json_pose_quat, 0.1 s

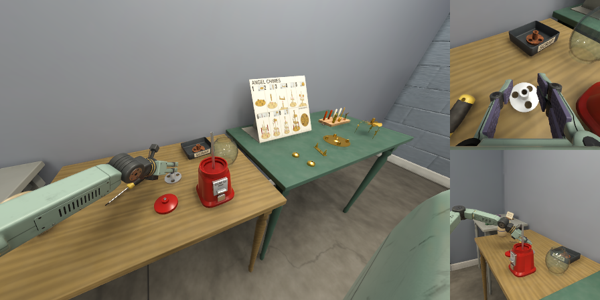R 810 -128 85, 57 -54 -62, -68 -73 0, 46. Base. Camera 230 -49 521, 70 -46 -55, -55 -83 0
{"arm": {"position": [0.810, -0.128, 0.085], "rotation": [0.161, 0.837, -0.330, 0.407], "gripper": 0.046}, "base": [0.000, 0.000, 0.000]}

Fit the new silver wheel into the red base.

{"arm": {"position": [0.811, -0.128, 0.066]}}
